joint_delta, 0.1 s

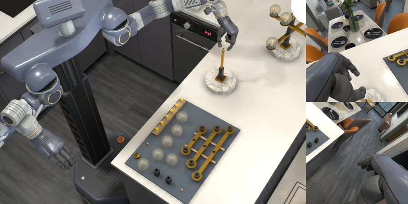R joints 91 86 -37 111 98 -105 12, 341 -369 393, 1 0 -100, 99 15 1, 96, tips 15 -12 123, 21 106 124, 4 106 125, -13 107 122, -28 104 102. L joints 86 80 -59 70 97 -82 -7, 466 516 292, 5 -37 -93, -100 -9 -2, 15, tips 15 -25 123, 15 -68 125, 7 -43 74, -10 -40 66, -21 -39 59. Torso joints 703. Base. Camera 1111 -613 1614, -43 41 -80, 76 64 -8

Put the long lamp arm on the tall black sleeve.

R500501500499500500500500 L473479475545472544554488t500490499i501510498m500500497r500500497l500499498 B500500500
